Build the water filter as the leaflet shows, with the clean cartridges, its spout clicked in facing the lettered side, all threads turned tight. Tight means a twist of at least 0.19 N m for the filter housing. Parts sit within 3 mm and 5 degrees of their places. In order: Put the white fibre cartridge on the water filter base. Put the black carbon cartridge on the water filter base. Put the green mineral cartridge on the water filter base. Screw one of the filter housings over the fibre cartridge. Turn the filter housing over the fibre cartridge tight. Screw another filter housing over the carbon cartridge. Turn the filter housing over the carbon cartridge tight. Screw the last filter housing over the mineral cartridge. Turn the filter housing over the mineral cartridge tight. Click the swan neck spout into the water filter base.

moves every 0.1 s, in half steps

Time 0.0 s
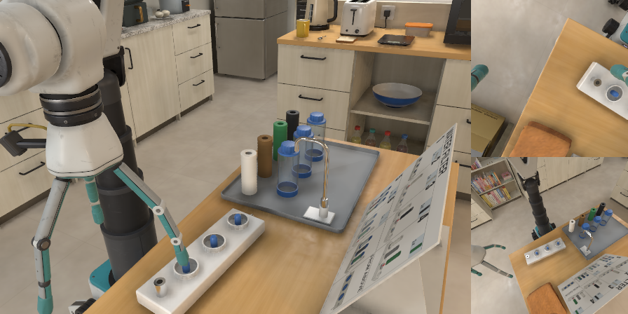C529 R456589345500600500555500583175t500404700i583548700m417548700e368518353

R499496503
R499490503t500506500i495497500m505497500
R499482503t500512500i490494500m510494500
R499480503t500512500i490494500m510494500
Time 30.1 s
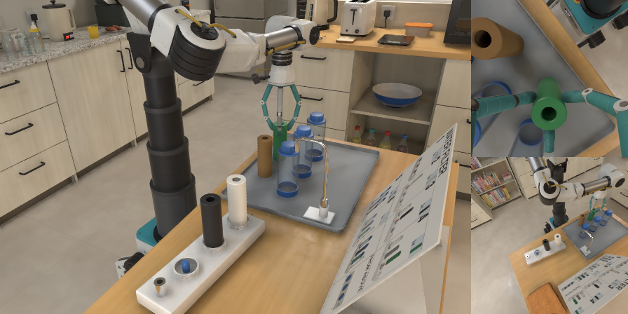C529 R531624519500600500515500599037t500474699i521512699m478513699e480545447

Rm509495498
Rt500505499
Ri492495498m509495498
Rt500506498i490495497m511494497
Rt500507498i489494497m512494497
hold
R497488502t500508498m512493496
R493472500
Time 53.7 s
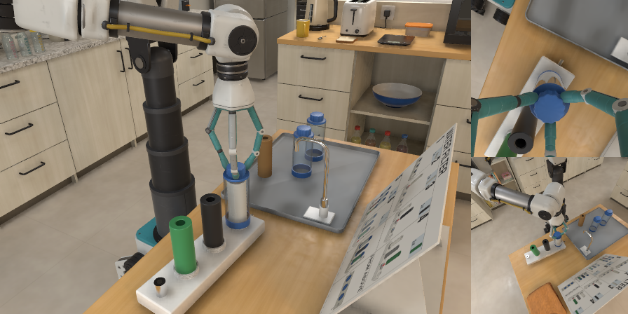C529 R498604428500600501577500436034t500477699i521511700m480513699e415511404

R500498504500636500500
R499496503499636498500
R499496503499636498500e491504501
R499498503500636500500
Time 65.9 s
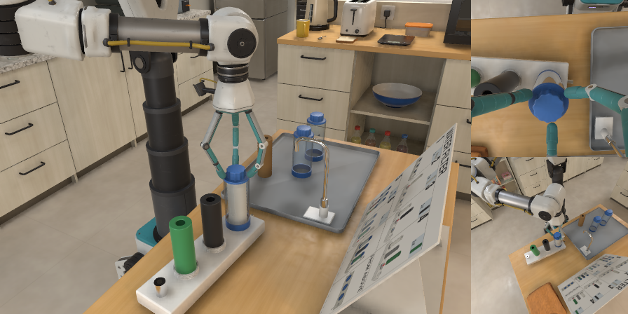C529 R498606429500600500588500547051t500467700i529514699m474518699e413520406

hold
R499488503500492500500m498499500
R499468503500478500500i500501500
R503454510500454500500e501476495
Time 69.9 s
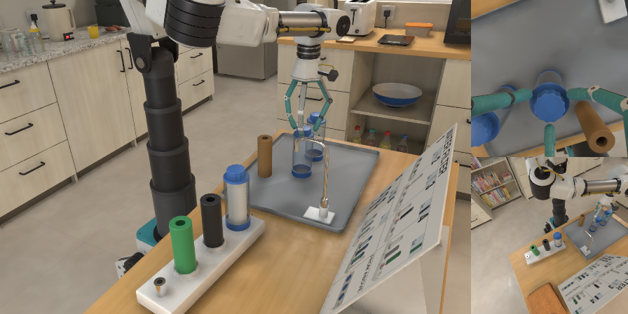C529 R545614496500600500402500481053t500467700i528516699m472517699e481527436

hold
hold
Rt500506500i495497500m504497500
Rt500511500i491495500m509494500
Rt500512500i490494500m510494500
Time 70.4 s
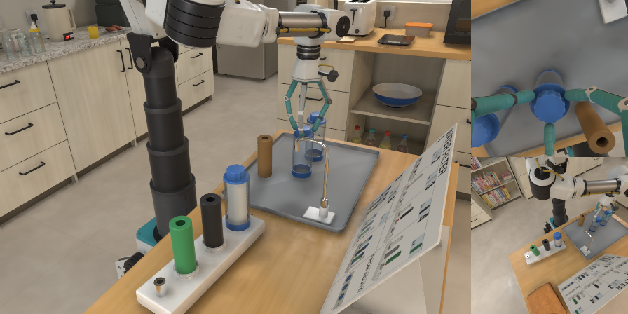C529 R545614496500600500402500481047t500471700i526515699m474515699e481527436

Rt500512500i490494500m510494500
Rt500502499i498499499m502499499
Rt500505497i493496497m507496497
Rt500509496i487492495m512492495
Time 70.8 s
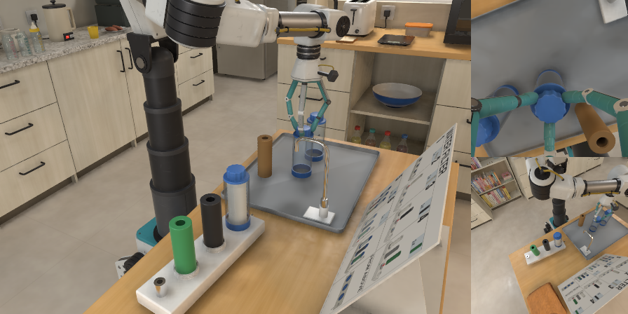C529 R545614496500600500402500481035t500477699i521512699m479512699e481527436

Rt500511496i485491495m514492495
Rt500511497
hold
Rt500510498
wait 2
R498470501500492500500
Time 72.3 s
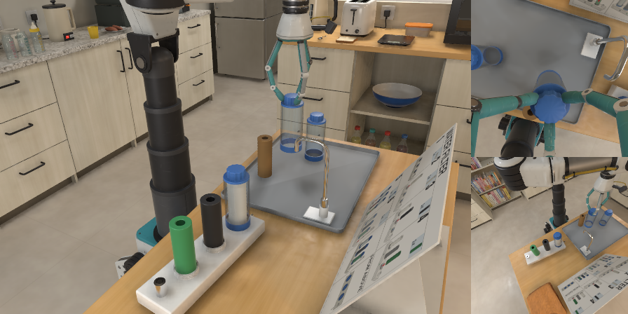C529 R532582477501600500436501423034t500478699i521512699m480512699e468509420

R419424394499428503500
R419430390499428503500
R419434390498428501500
R417440387498428501500e368468456
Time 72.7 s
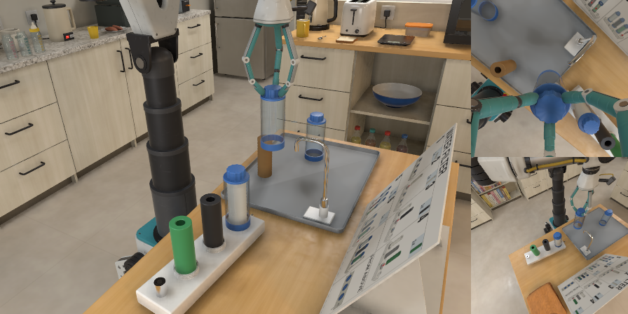C529 R518570457501600500475500403034t500478699i521512699m480512699e447502409

R414444386498428501500
R414450386499428503500
R413456384499428503500
R414462381499428503500
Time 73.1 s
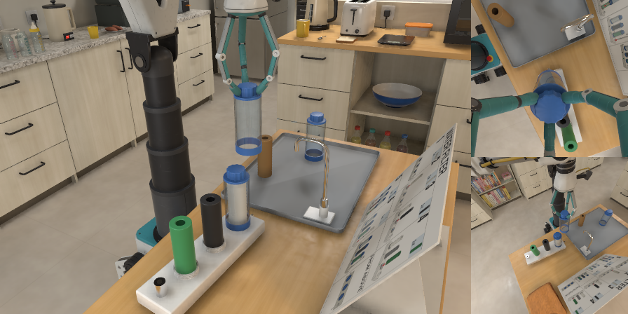C529 R503562436500600500518500402034t500478699i521512699m480512699e423497404

R412472383500428500500
R419488390498428501500
R428506405498428501500
R445530426498428501500
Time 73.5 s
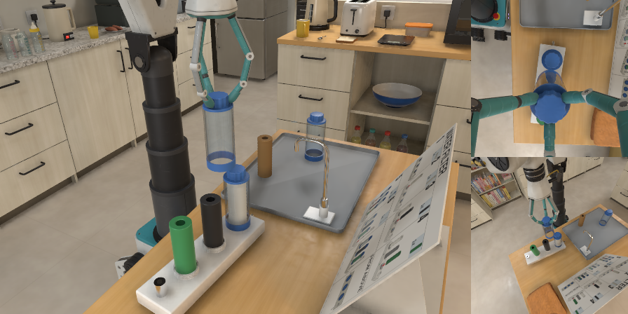C529 R489561416500600500558500419034t500478699i521512699m480512699e403497404

R460548445498432501500
R474556469498446501500
R486554485498462501500
R495536496500480500500
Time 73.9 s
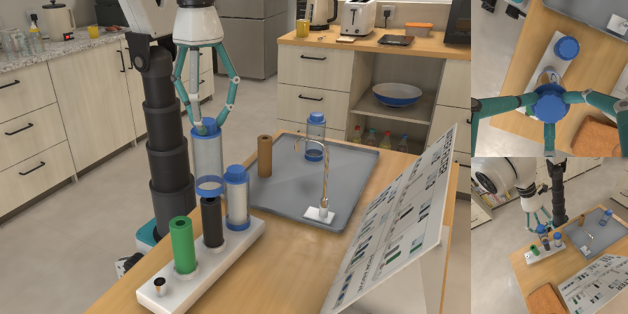C529 R484571410500600500581500441034t500478699i521512699m480512699e396499405

R498516501
hold
hold
hold
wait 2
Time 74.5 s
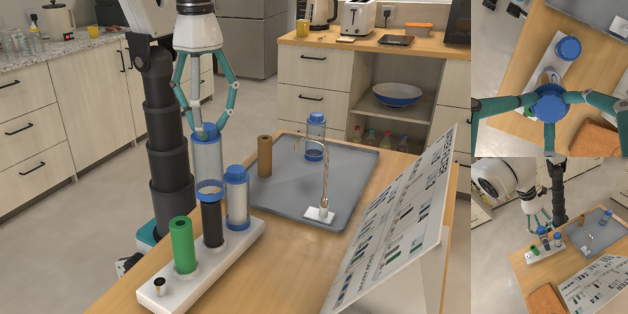C529 R484572410500600501582500442034t500478699i521512699m480512699e396500405

R500522504498496501500
R501550502498494501500
R501580502500490500500e500514500
R501594502500488500500
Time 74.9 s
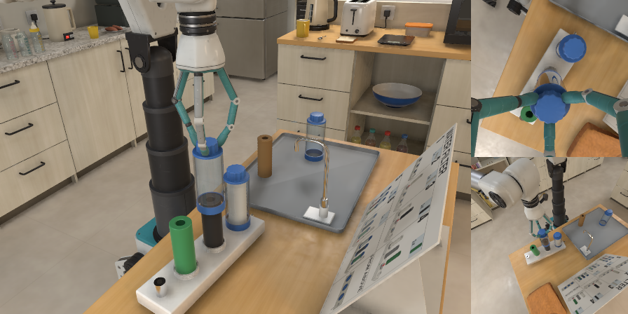C529 R485582410500600500584501446034t500478699i521512699m480512699e397502405

R499600503499486498500
R499596503499486498500
R498580504499486498500
R498560504500486500500
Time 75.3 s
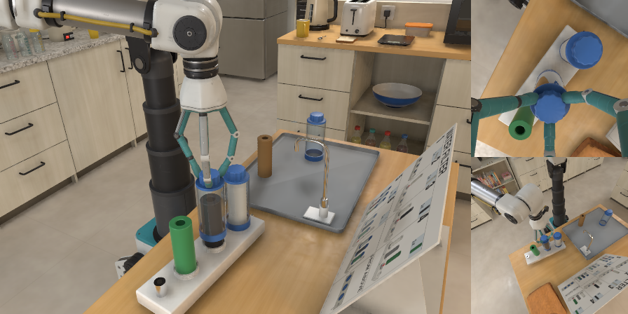C529 R485599410500600500588500453034t500478699i521512699m480512699e398506405

R499540503500488500500
R500528504500490500500
R500514504499494498500
hold
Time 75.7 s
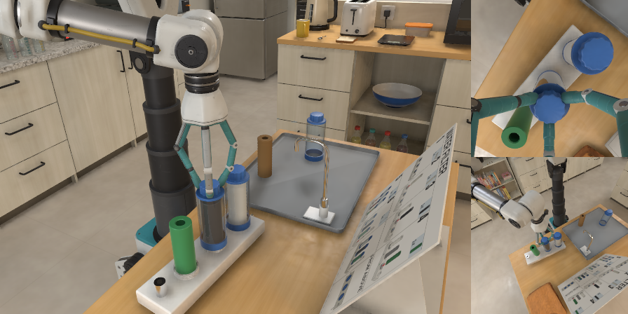C529 R484604410500600500591500458033t500477699i520512699m480511699e399508405

hold
hold
R501500502500548500500
R501500502500596500500
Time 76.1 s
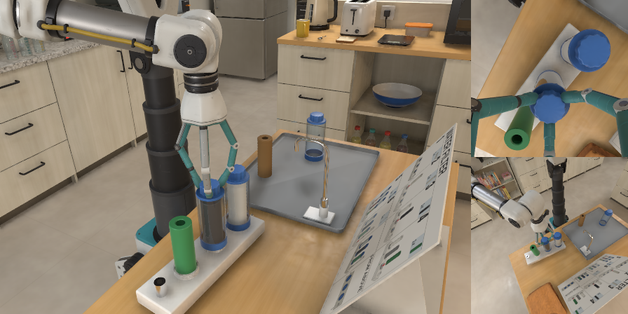C529 R484604410500600500584500445033t500477699i521511699m480512699e399508405

R502500503500630500500
R502500503500640500500e500498500
R500500504500644500500
R502500503500644500500
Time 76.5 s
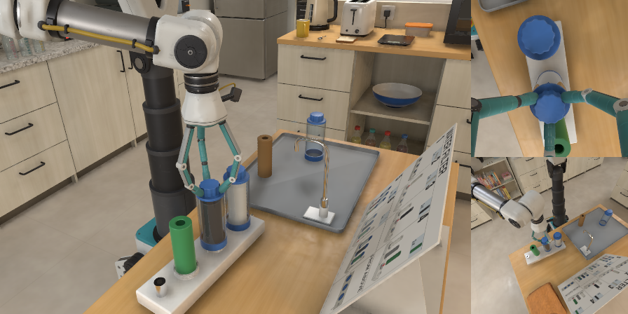C529 R484604410500600500526500403033t500477699i521511699m480512699e399508405

R502500503499644498500
R501500502499644498500
R499500503500644500500
R499498503500644500500
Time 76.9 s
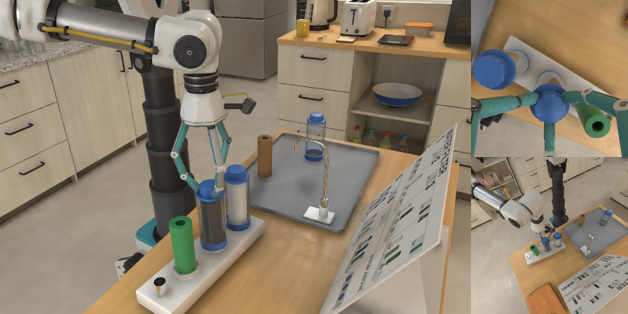C529 R485604410500600500443500418034t500477699i521512699m480512699e399509405

R499498503500644500500e503500501
R499498503500644500500
R499498503500644500500m512491496
R499498503500642500500
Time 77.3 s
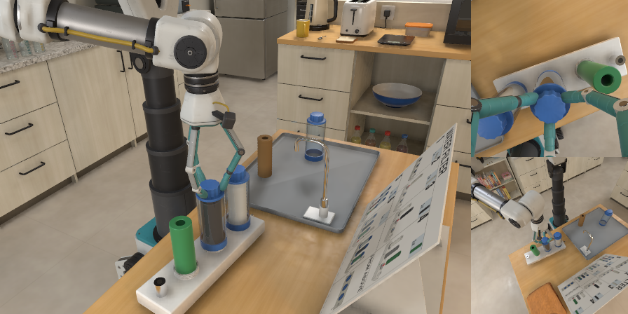C529 R485604410500600500400500502034t500477699i521512699m480512699e398509405

R499498503500642500500
R500498504500642500500
R500498504500642500500e500498500
R500498504500642500500
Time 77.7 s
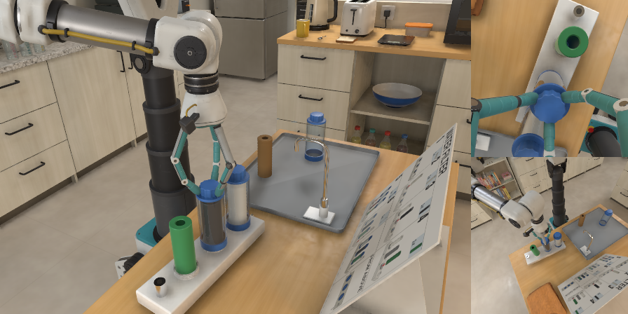C529 R485604410500600500437500578034t500477699i521512699m480511699e398510406

R500498504500642500500
R500498504500642500500
R500498504500642500500
R500498504500642500500
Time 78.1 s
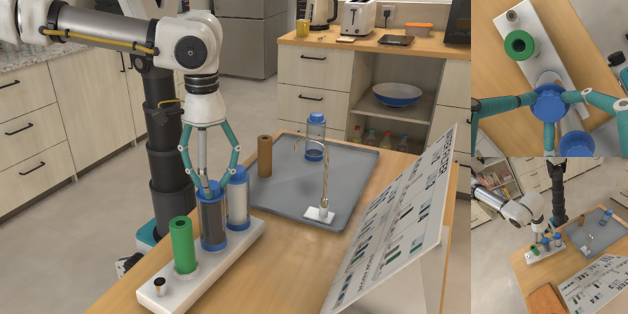C529 R485604410500600500518500598034t500477699i521511699m480511699e398511406

R500498504500642500500
R500498504502644499500e498500501
R500498504502644499500
R499496503500634500500
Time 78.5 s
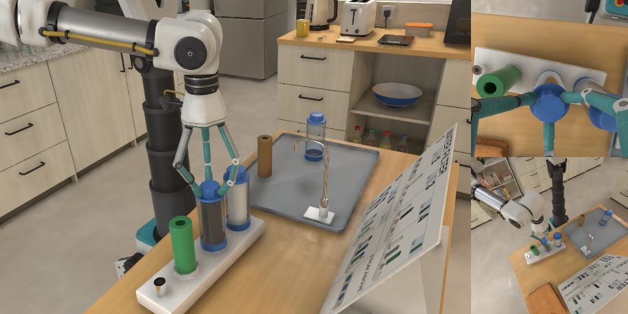C529 R485604410500600500581500558034t500477699i520511699m479511699e398511406

R500496504500594500500
R500496504500548500500
hold
hold
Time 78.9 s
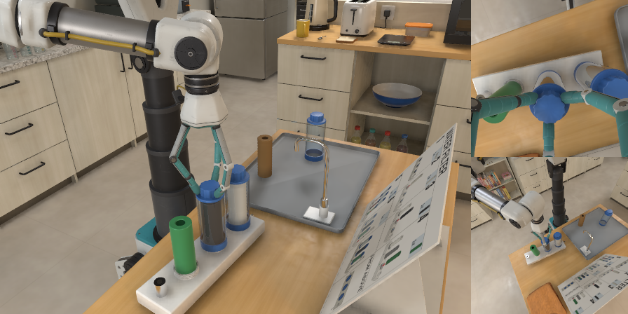C529 R485604410500600500598500521034t500477699i520511699m479511699e398512406

hold
Rt500508498i490495497m510495498
Rt500503499i496498499m503498499
Rt500499500i501500500m499500500
Rt500499500i501501500m499500500
R499498503t500498500i502501500m499501500
R499498503t500498500i502501500m498501500
Rt500495500i504502500m496503500
Ri504502500m497503500
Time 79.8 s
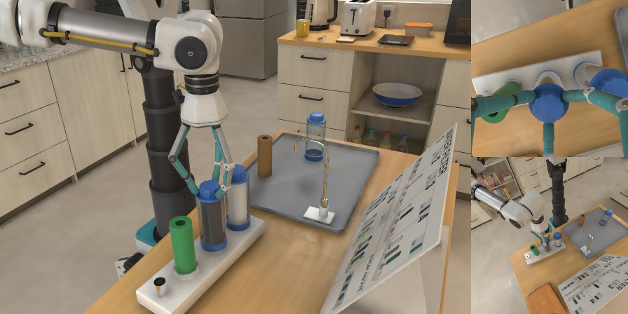C529 R485604410500600500598500521044t500471700i524514699m474513699e398512406

Ri503502500
hold
R499498503500492500500
R499498503500454500500
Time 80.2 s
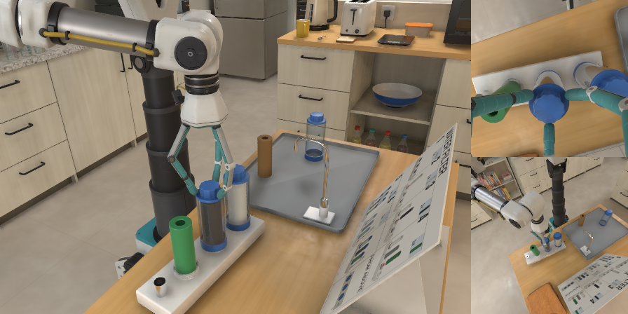C529 R485604410500600500597500524048t500469700i526515699m474515699e398512406

R499498503500410500500
R499496503500380500500
R499496503500368500500e499490498
R499496503500366500500
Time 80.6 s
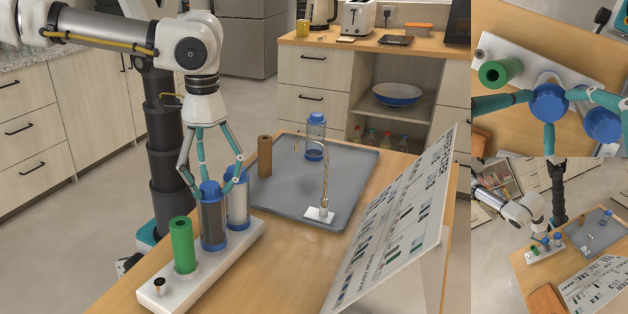C529 R485604410500600501558500581048t500469700i526515699m474515699e398511406

R499498503499366498500
R499498503500364500500
R499498503500364500500
R500496504500364500500
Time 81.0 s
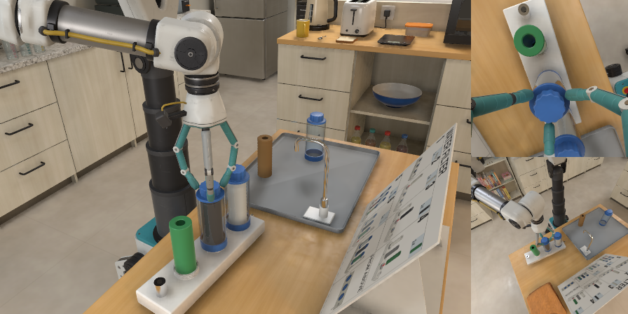C529 R485604410500600501479499598048t500469700i526515699m474515699e399510406

R500496504499364498500
R499496503499364498500
R499498503499366498500e497492499
R499498503500366500500
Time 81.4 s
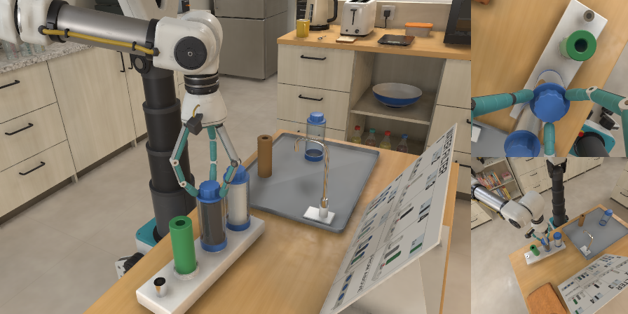C529 R485604410500600500414500551048t500469700i526515699m474515699e398510406

R499496503498364501500
R499496503500364500500
R499496503500364500500
R499498503500364500500
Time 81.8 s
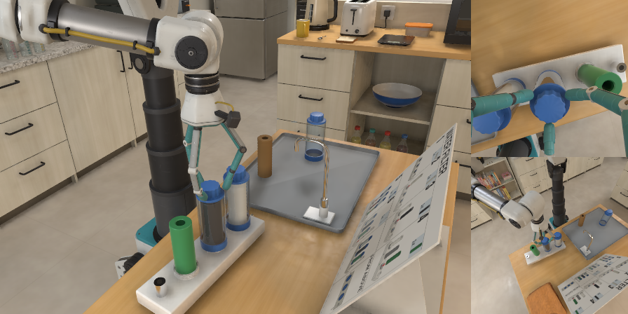C529 R485604410500600500404500471048t500469700i526515699m474515699e399510405

R500498504500364500500
R500498504500364500500e497492499
R499496503500366500500
R499496503500366500500
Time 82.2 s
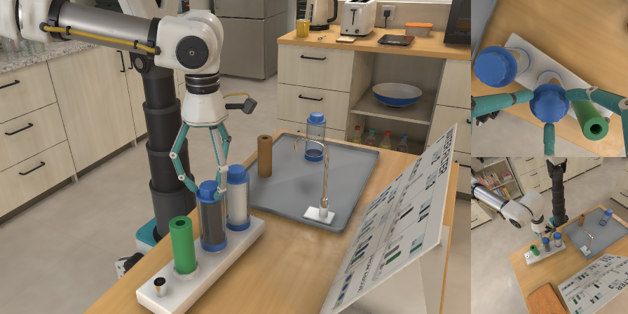C529 R485604410500600500457500410048t500469700i526515699m474515699e399509405

R499496503500364500500
R499498503500364500500
R499498503500364500500
R499498503500364500500
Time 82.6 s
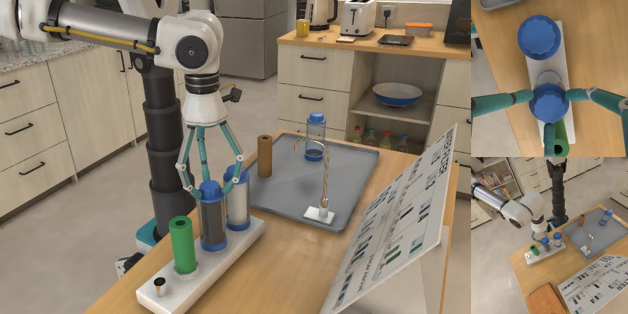C529 R485604410500600500537500407048t500469700i526515699m474515699e399509405

R499496503500364500500e497492499
R499496503500366500500
R500496504500372500500
R500498504500410500500
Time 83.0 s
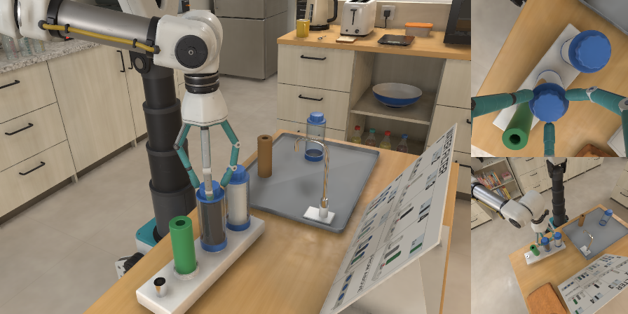C529 R485604410500600500592500462048t500469700i526515699m474515699e399508405

hold
R499498503500486500500
hold
hold
Rt500503500i498499500m502499500
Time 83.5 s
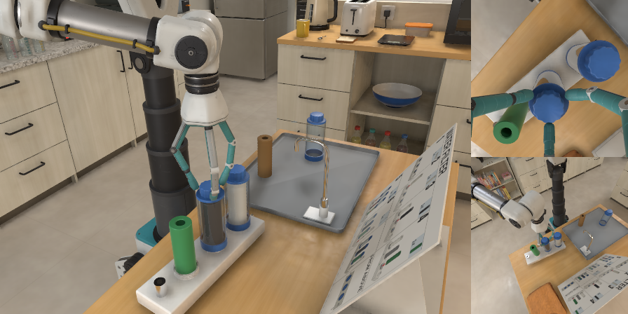C529 R485604410500600500596500473048t500469700i526515699m474515699e399508405

Rt500509500i493496500m507496500
Rt500512500i490494500m510494500
Rt500512500i490494500m510495500
Rt500502499i499500499m502499499
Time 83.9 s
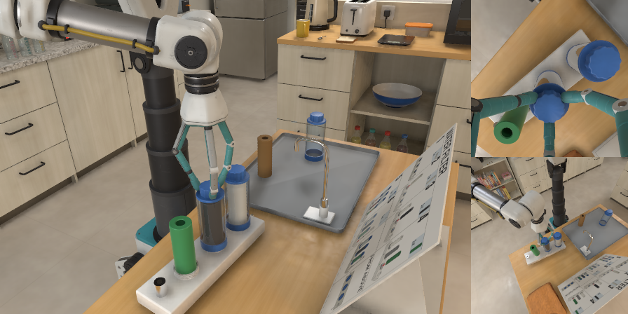C529 R485604410500600500596500473035t500477701i521512700m479512701e399508405

Rt500506497i494496497m507495497
Rt500510496i488493495m513492495
Rt500509497i491495497m510494497
R500496504500508500500
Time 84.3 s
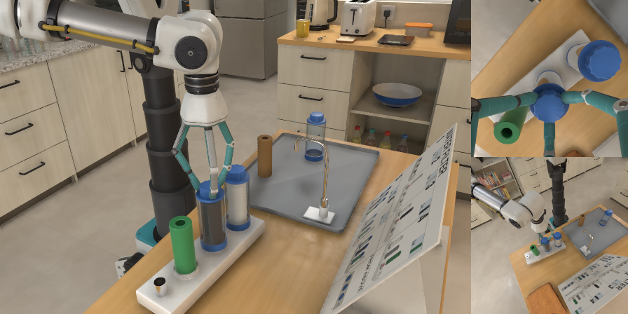C529 R485604410500600500596500473034t500476699i520512699m480512699e399508405

R499496503500546500500t500508498
R500496504500590500500
R500496504500620500500
R500498504500632500500e496498500
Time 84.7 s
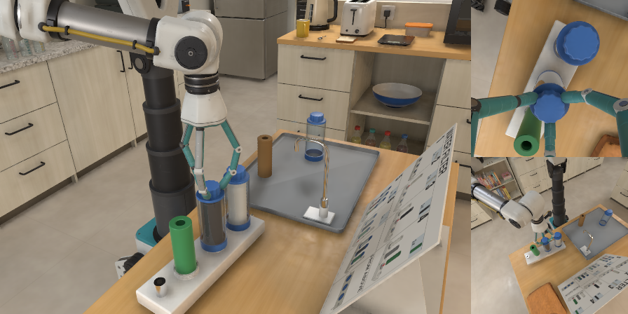C529 R485604410500600500569500428034t500477699i521511699m480512699e399508405

R500498504500634500500m509493497
R500498504500636500500
R500498504500636500500
R499496503500636500500
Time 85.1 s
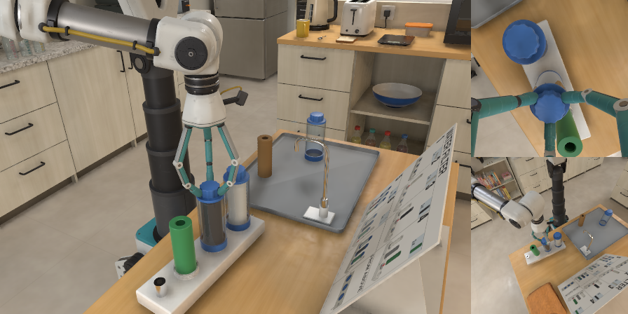C529 R485604410500600500494500400034t500477699i520512699m480513699e399509405

R499498503500636500500i490495497m509491496
R499498503500636500500
R500498504500636500500e496498500
R500498504500636500500
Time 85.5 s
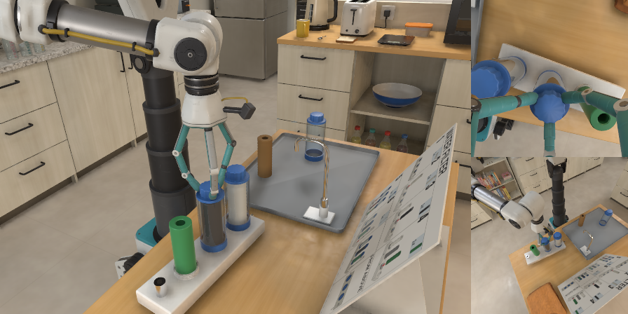C529 R485605410500600500422500437034t500477699i520512699m479512699e399509405

R500496504498636501500m509492497
R500496504498636501500
R500498504500636500500t500508498i489494497m510491497
R500498504500636500500t500510497i488493496m511490496
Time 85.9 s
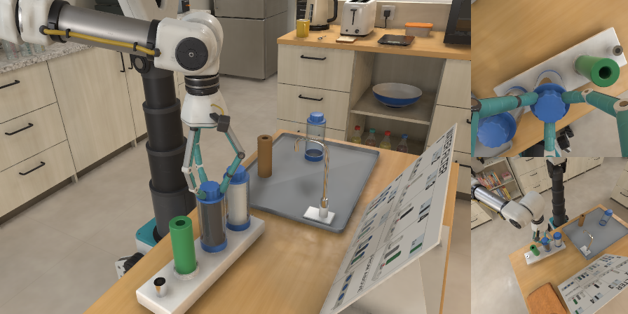C529 R485605410500600500401500515034t500477699i521512699m480512699e399510405

R499498503500636500500t500511497i486493496m513490496e496500500
R500498504500636500500
R500496504500636500500m512490496
R500496504500636500500t500509498i488494497m510491497
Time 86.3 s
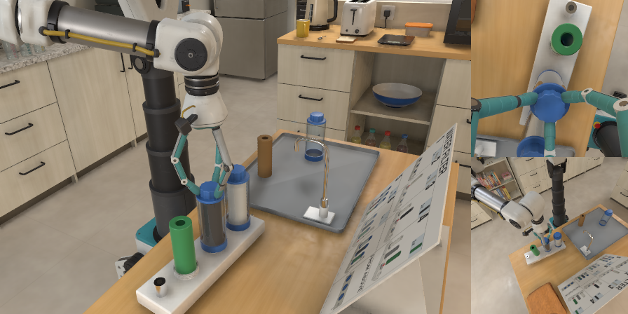C529 R485605410500600500445500583033t500477699i521511699m480512699e399510406

R499498503500636500500t500510497i486494496m511490496
R500498504500636500500t500511497
R500498504500636500500e498500501
R500498504500636500500m512490496
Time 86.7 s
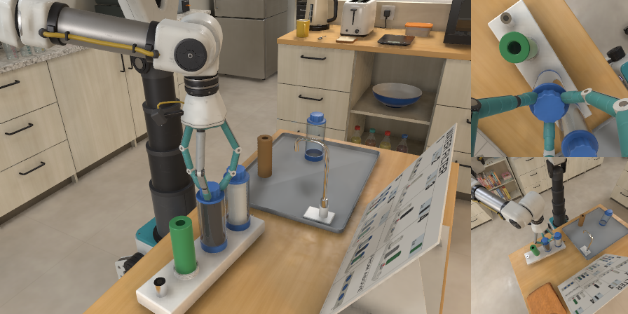C529 R485605410500600500524500597034t500477699i520511699m480511699e398511406

R502498503500636500500
R499498503500636500500
R499498503500636500500
R499498503500628500500
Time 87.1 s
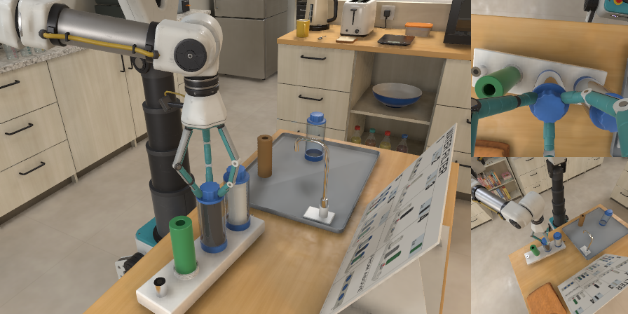C529 R485605410500600500588500548033t500477699i520512699m480511699e398512406

R500498504500590500500t500507498i491496497m508493497e496500500
R500498504500546500500
Rt500508498
R499496503i492496498
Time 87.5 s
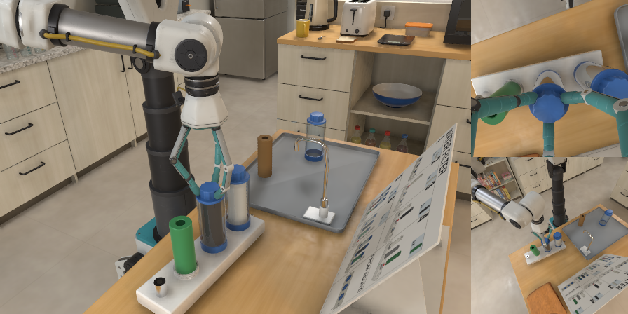C529 R485605410500600500598500520034t500476699i520511699m479511699e398512406

hold
Rt500509498i490495498m511492497
Rt500508498i492496498m509493497
hold
Ri492495497
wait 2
Rt500504499i496498499m505497499
Rt500501500i500500501m500500501
Rt500499500i501501500m499500500
Rt500498500i501501500m499500500
Rt500498499i502501499m498501499
Rt500497500i502501500m498501500
Rt500496500i504502500m496503500
Ri504502500
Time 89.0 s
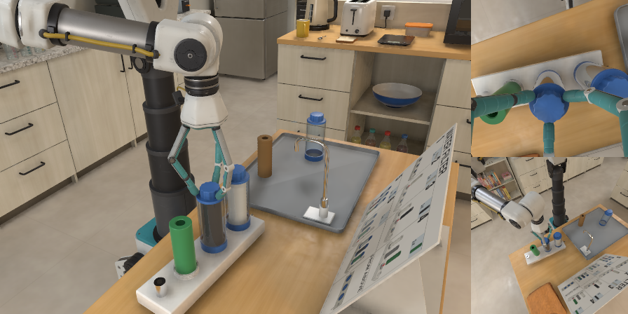C529 R485605410500600500598500520045t500471699i524514699m475514700e398512406

Ri503502500
hold
R500496504500474500500
R500496504500428500500
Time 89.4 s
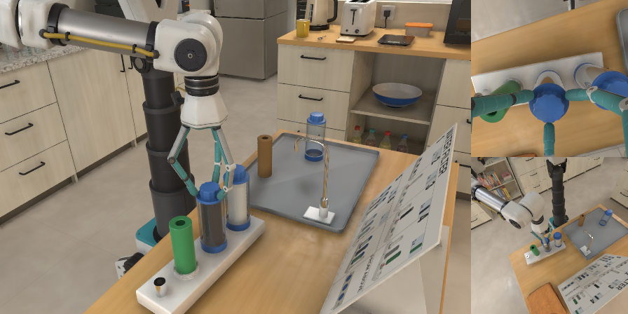C529 R485605410500600500596500529048t500470699i526515699m473515700e398512406

R499496503500386500500
R499498503500366500500
R499498503500360500500e499490498
R499498503500358500500
